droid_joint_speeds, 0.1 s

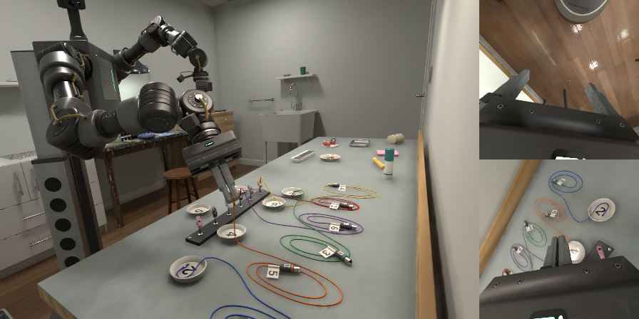R joints 22 51 12 72 -42 -75 -67, 514 -782 916, 23 -63 -74, -96 -3 -27, 2. L joints 123 -20 -128 74 -48 42 -170, 519 -95 1051, 0 0 -100, 0 100 0, 110. Torso joints 755. Camera 450 -1241 1097, 18 96 -24, 98 -20 -6

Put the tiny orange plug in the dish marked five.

[0.03, 0.00, 0.00, -0.01, -0.01, -0.02, -0.01, 1.00, -0.01, 0.00, -0.01, -0.01, 0.00, 0.01, -0.01, 0.00, 0.000]
